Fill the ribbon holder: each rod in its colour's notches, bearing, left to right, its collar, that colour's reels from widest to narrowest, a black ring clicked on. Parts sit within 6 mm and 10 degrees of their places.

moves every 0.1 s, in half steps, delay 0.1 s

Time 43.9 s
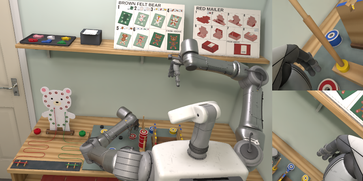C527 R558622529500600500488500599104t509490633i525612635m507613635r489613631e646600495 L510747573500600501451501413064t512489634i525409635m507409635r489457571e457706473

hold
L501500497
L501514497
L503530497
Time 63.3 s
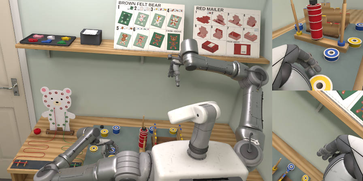C527 R558622529500600500488500599104t509490633i525612635m507613635r489613631e646600496 L480749509536588470436500423063t512489634i525410635m507410636r489457572e421703421

Li500509500m500505500
L502500499t501495500i500505500m500505500
Lt501497500i500505500m500505500
Lt500501500i500501500m500501500
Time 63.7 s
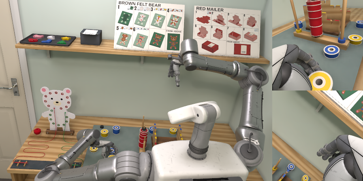C527 R558622529500600500488500599104t509490633i525612635m507613635r489613631e646600495 L480751509536588470436500423051t513483634i525417635m507415636r489457572e421704421

Lt500496500i500502500m500502499r500500499
L501494497t501490499i500503500m500503499r500500497
L501474497t501488499i500505500m500504499
L504450500t500489499i499505499r500500497
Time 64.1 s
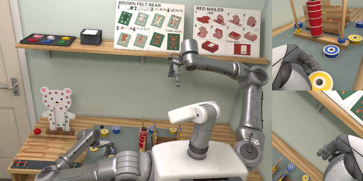C527 R558622529500600500488500599104t509490633i525612635m507613635r489613631e646600496 L480751509536588470436500423049t513482634i526417636m507417635r489457570e421704421

L514426514t501488499i499508499m500507499r500500497
L527416531t501488499r500500497
L540418549t501488498r500500497
L549428563t501487498i499506499r500499497
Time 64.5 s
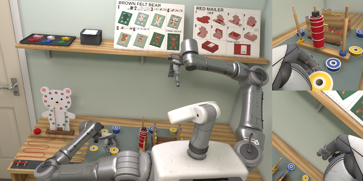C527 R558622529500600500488500599104t509490633i525612635m507613635r489613631e646600495 L483736513536588470436500423048t513482634i526418636m507417635r489456566e420699425

L556434569t501487498r500499497
L557434571t501488498r500499497
L557436571t501488498
L557436571t501488498r500499498
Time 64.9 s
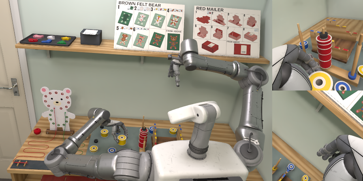C527 R558622529500600500488500599104t509490633i525612635m507613635r489613631e646600496 L494723527536588470436500423048t513482634i525418635m507417636r489455562e425696442

L556436569t501487498
L556436569t501487498r500498499
L557436571t501488498
R503498497 L558436570t501488498
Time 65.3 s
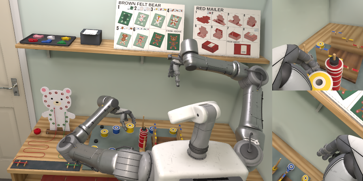C527 R558622529500600500488500599104t509490633i525612635m507613635r489613631e646600495 L505711542536588470436500423048t513482634i525418635m507417636r489454560e433692459

L558438570t501488498
L559444572t501487498
L561460575t501487498
L560478574t501488499
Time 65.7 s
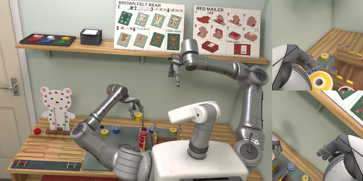C527 R558622529500600500488500599104t509490633i525612635m507613635r489613631e646600495 L517699557536588469436500423048t513482634i525418635m507417636r489453560e446684476

L551496562t501488499
L536504544t501488498
L519506521t501487498
Lt501487498
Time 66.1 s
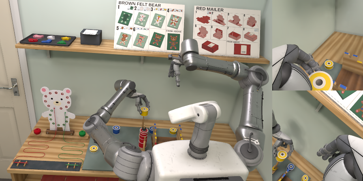C527 R558622529500600500488500599104t509490633i525612635m507613635r489613631e646600495 L526698569536588469436499423048t513482634i525418635m507417636r489453560e459679487

Lt501488498
Lt500488498
Lt500488498
Lt500487498
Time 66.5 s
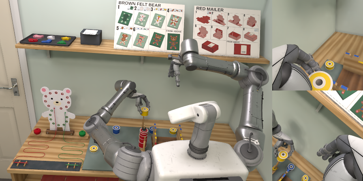C527 R558622529500600500488500599104t509490633i525612635m507613635r489613631e646600495 L526699569536588470436500423048t513482634i525418635m507417636r489453560e460679487

Lt500487498
L499498498t500487499
Lt500488499
Lt500487498
Lt500487498i500506499
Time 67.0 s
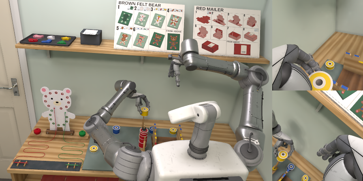C527 R558622529500600500488500599104t509490633i525612635m507613635r489613631e646600495 L526699569536588470436500423048t513482634i525418635m507417636r489453560e460679487

Lt500487498
L501504497t500488498
L500516500t500488498
L501530502t500488498
L500540500t500487498
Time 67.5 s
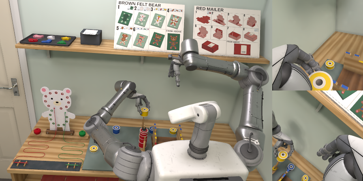C527 R558622529500600500488500599104t509490633i525612635m507613635r489613631e646600495 L526700570536588470436500423048t513482634i526418635m507417636r489453560e460680487

L501546497t501487498
L501548497t501487498
L501556497t501488498
L501568497t501488498
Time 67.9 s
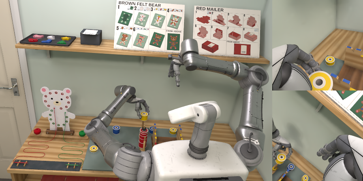C527 R558622529500600500488500599104t509490633i525612635m507613635r489613631e646600495 L526710570536588470436500423048t513482634i526418635m507417636r489453560e461685486

L501578497t501488498
L501584497t501487498
L501582497t501487499
L501582497t501488499
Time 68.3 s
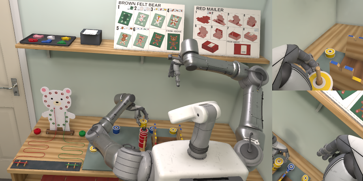C527 R558622529500600500488500599104t509490633i525612635m507613635r489613631e646600495 L526725570536588470436500423048t513482634i526418635m507417636r489453560e463693484

L499574498t500494500i499503500m500503500
L501560497t500500499i500499500m500501500
L501538497m500499500
L501516497t500500499i500499500
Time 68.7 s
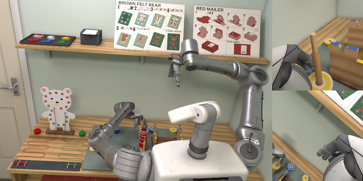C527 R558622529500600500488500599104t509490633i525612635m507613635r489613631e646600495 L526741570536588470436500423050t513483634i526418636m507417636r489453560e466699482

Lt500501500i500499500m500499500
Li500499500m500498500
Lt499505501i500495500m500495500
Li500493500m500493500r500502505
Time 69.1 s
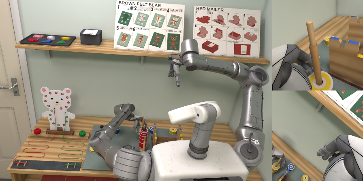C527 R558622529500600500488500599104t509490633i525612635m507613635r489613631e646600495 L526743570536588470436500423053t513485633i526416635m507415636r489453560e467700482

hold
Lt500501500m500498500r500501506
L496486501r500501506
L488464507r500501505
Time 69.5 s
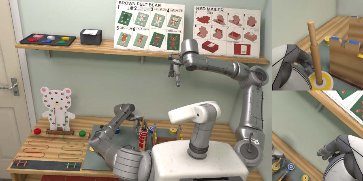C527 R558622529500600500488500599104t509490633i525612635m507613635r489613631e646600495 L526743570536588470436500423064t512489634i526410635m507409636r489455565e467700482

L471446513500494500500
L453438516500484500500r500501502e470468501
L428450512500474500500e455476487
L404472506500472500500e447488473
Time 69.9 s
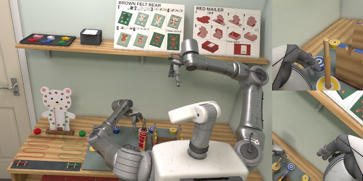C527 R558622529500600500488500599104t509490633i525612635m507613635r489613631e646600495 L521734573537588472440500420064t512489634i526410635m507409636r489456571e463695483

L390496499500470500500
L385508496500468500500
L385510494500466500500
L386510494500464500500
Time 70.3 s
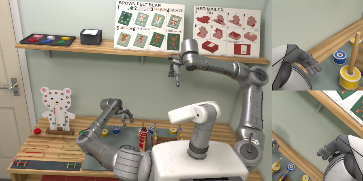C527 R558622529500600500488500599104t509490633i525612635m507613635r489613631e646600495 L499732574543588481459500409064t512489634i526409635m507409636r489457571e451695475

L388510493500464500500
L391510494500470500500
L393514495500472500500
L398518496500470500500
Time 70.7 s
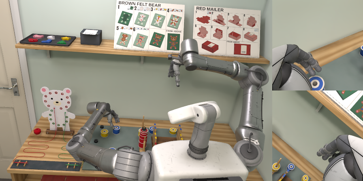C527 R558622529500600500488500599104t509490633i525612635m507613635r489613631e646600495 L476734574546588491482500402064t512489634i526409635m507409636r489457571e441696466

L423526495501474502500
L462534495501482502500
L492530497501490502500
L504516499e505504502
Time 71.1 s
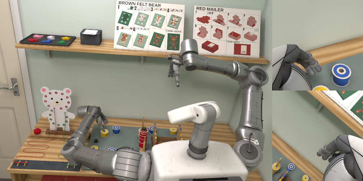C527 R558622529500600500488500599104t509490633i525612635m507613635r489613631e646600495 L460740574547588500499500400064t512489634i526409635m507409636r489457571e438698461

hold
hold
hold
hold
hold
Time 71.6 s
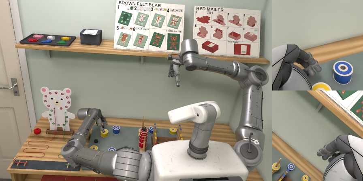C527 R558622529500600500488500599104t509490633i525612635m507613635r489613631e646600495 L460742574547588501501500400064t512489634i526409635m507409636r489457571e438699460

L504496499
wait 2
L503496497
hold
L503500497
L504518499
L504538499
L502546499
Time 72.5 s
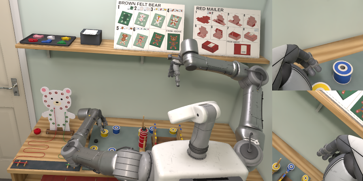C527 R558622529500600500488500599104t509490633i525612635m507613635r489613631e646600495 L460743574547588501501500400064t512489634i526409635m507409636r489457571e438699460

L502542499t500499500i500502500m499502500
L502524499t501495500i500505500m499506500
L503508497t501492500i500508500m500509499
L501498497t502491500i500505500m500506499
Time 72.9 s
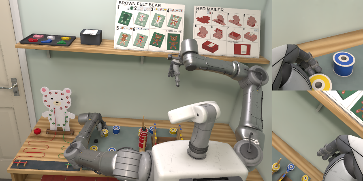C527 R558622529500600500488500599104t509490633i525612635m507613635r489613631e646600495 L460752575547588500501500400060t512488634i526412635m507412636r489457571e441703461

Lt501496500i500505500m500505500
Lt500499500i499501500m500502500
Lt500495499i499503499m500504499r500499498
L501494497t500489498i499504499m500505498r500500497
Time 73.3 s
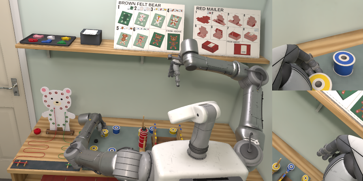C527 R558622529500600500488500599104t509490633i525612635m507613635r489613631e646600495 L460752575547588501501500400050t513484634i526418636m507417636r489457571e441703461

L501472497t500489498r500500497
L506446498t500488499i500505500m500507499r500500497
L522420496t500489499r500500497
L543410495t500489499r500500497
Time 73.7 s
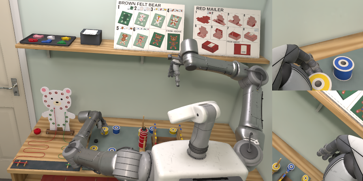C527 R558622529500600500488500599104t509490633i525612635m507613635r489613631e646600495 L461746575547588501501500400048t513482634i526418635m507417635r489456567e439701460

L564412493t500489498r500500497
L581420493t500488498r500499497
L589426492t500488498r500499497
L589426492t500489498r500499497e508484521
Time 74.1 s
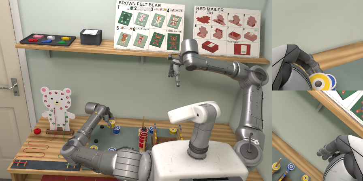C527 R558622529500600500488500599104t509490633i525612635m507613635r489613631e646600495 L474729573546589501501500400048t513482634i526419635m507417636r489456563e437698460

L591426491t500489499r500499498e512482527
L588426490t500489499r500499499e516482530
L591426491t500489499r500498499e522482535
L591428491t500488498e525480538
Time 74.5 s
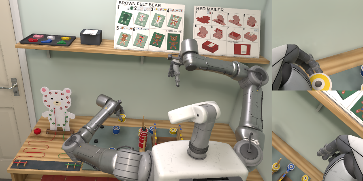C527 R558622529500600500488500599104t509490633i525612635m507613635r489613631e646600495 L492714572546589501502500400048t513482634i526419636m507417636r489454561e439694464

L593430493t500488498
L595434492t500488498
L597450491t500489498
L599470490t500489499
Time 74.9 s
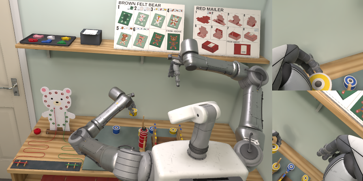C527 R558622529500600500488500599104t509490633i525612635m507613635r489613631e646600495 L511701570547588501501500400048t513482634i526419636m507417636r489453560e444690472

L584490492t500489499
L562502494t500489499
L530504495t500488498
L511502496t500488498
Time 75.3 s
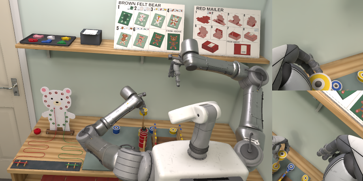C527 R558622529500600500488500599104t509490633i525612635m507613635r489613631e646600495 L526699569547589501501500400048t513482634i526419636m507417636r489453560e452691478

Lt500488498
Lt500489499m500507498
Lt500489499
Lt500489499
